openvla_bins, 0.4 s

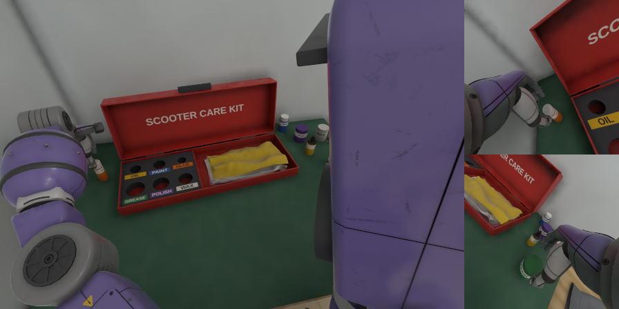R 341 -22 717, -2 71 70, -52 -61 60, 68, tips 15 5 125, 24 88 125, 6 88 126, -10 40 66. L -400 7 661, -2 70 71, 45 64 -62, 44, tips 15 -18 125, 21 -76 126, 4 -76 125, -13 -77 122. Base. Camera 550, 0 -73 -68

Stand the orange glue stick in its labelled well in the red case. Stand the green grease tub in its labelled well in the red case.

128 131 130 128 128 128 181 128 128 128 128 128 128 128 128 128 128 128 128 128 130 131 128 128 128 115 128 128 128 128 128 128 128 128 128 128 128 128 128 128 128
